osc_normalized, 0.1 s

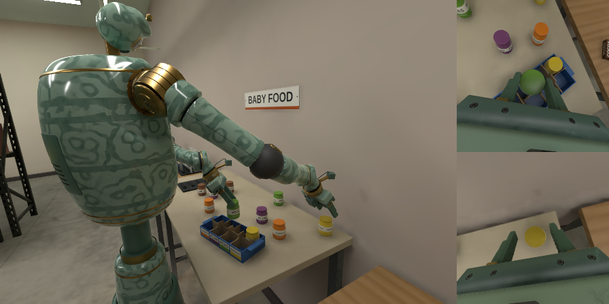R 568 -464 954, 53 -22 -82, -38 -92 0, 64. L 322 -178 1009, 35 -45 -82, -79 -61 0, 46. Base. Camera -264 -731 1388, 71 68 -21, 68 -73 -5

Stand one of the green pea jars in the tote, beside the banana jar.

[0.000, 0.000, 0.000, 0.000, 0.000, 0.000, -0.16, -0.006, -0.062, -0.024, -0.004, 0.000, -0.030, 0.35, 0.000, 0.000, 0.000]
